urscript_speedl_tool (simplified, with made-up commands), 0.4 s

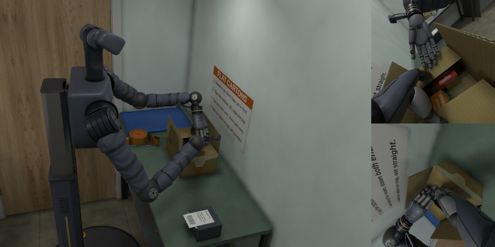R 128 913 1505, -15 -14 98, 27 95 18, 29, tips 56 104 74, 27 143 97, 4 151 104, -19 143 100, -40 125 83. L 136 1016 1605, 0 100 0, -30 0 95, 96, tips 16 16 120, 21 -112 121, 4 -113 122, -12 -113 118, -28 -110 98. Base. Camera 1153, 4 50 87, 100 -8 0

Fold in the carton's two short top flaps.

right: speedl(in_tool([-0.021, -0.043, -0.002, -0.13, -0.19, -0.25]), a=5)
right: rq_move(173)
right: set_thumb([0.000, 0.000, 0.000])
right: set_index([0.000, 0.000, 0.000])
right: set_middle([0.001, 0.008, -0.009])
right: set_ring([0.001, 0.000, 0.003])
right: set_little([0.000, 0.000, 0.000])
left: speedl(in_tool([0.000, 0.000, -0.001, -0.01, 0.00, 0.01]), a=5)
left: rq_move(0)
left: set_thumb([-0.002, 0.006, -0.001])
left: set_index([0.000, 0.000, 0.000])
left: set_middle([0.000, 0.000, 0.000])
left: set_ring([0.000, 0.000, 0.000])
left: set_little([0.000, 0.000, 0.000])
set_base([0.000, 0.000, 0.000])
